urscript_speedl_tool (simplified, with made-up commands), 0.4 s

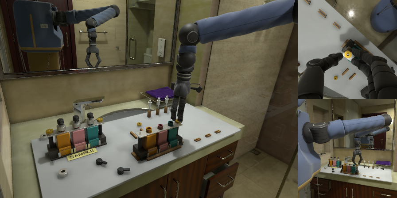R 163 391 804, 0 100 0, -35 0 -94, 25, tips 0 -24 177, 15 23 178, -15 23 178. Base. Camera 1348, 2 37 93, 100 -6 0

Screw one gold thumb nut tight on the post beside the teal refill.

speedl(in_tool([-0.004, 0.000, 0.001, 0.00, 0.00, -1.76]), a=5)
rq_move(214)
set_thumb([0.000, 0.000, 0.000])
set_index([0.000, 0.000, 0.000])
set_middle([0.000, 0.000, 0.000])
set_base([0.000, 0.000, 0.000])
